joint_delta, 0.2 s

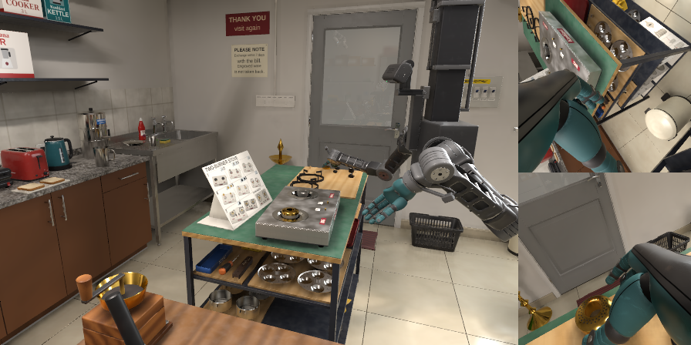R joints 9 39 24 74 -25 -74 132, 429 -839 902, 50 -60 -62, -76 -65 2, 52, tips 15 1 125, 15 93 125, 6 44 74, -10 41 66. L joints 143 122 -105 103 -80 95 56, 346 642 1105, 71 29 -64, -3 92 38, 96, tips 15 12 123, 21 -106 124, 4 -106 125, -13 -107 122. Torso joints 337. Base. Camera 521 1617 1496, 16 -95 -26, -99 -16 0

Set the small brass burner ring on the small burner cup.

R522502487461492521510499t500499500i500500500m500500500r500500500 B500500500
